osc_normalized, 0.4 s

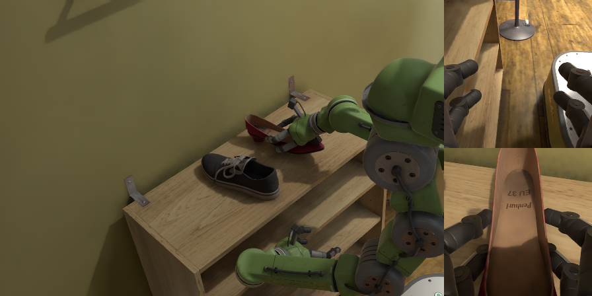R 625 12 654, 79 24 -57, 29 -96 0, 48, tips 19 -32 145, 18 32 146, -18 14 145, -18 -19 145. L 357 126 496, 3 -90 -44, -100 -3 0, 85, tips 18 50 146, 18 -50 147, -18 -51 147, -18 51 147. Camera -340 809 1620, 67 -42 -61, -61 -78 -14

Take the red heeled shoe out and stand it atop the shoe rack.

[0.003, 0.000, 0.004, 0.000, 0.000, 0.000, 0.13, 0.001, -0.044, 0.005, 0.000, 0.044, 0.005, 0.000, 0.065, 0.008, 0.000, -0.067, 0.009, 0.000, 0.000, 0.000, 0.000, 0.000, 0.000, -0.35, 0.000, 0.000, 0.000, 0.000, 0.000, 0.000, 0.000, 0.000, 0.000, 0.000, 0.000, 0.000]
